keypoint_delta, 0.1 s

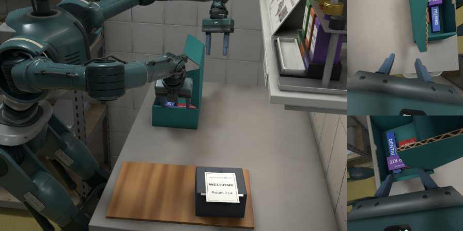R 22 664 1316, 7 84 54, 99 0 -14, 69. L 173 593 1602, -3 91 -42, -89 16 43, 55. Base. Camera 1555, 1 48 88, 100 -2 0

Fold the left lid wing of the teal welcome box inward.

R502514502491501497500504495 L505501499500502503499500500 B500500500
